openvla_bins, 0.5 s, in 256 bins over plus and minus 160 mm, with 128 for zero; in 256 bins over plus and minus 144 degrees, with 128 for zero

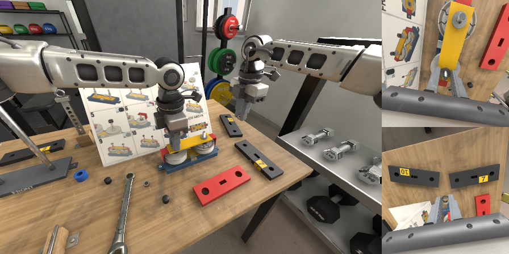R 177 -42 494, 0 81 58, 44 52 -73, 16. L -50 51 429, 0 81 59, 42 53 -74, 25. Base. Head 0 36. Camera 380, 0 -81 -58

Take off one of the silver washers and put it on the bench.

125 131 126 128 129 128 1 128 123 125 128 128 128 1 128 128 128 128 128
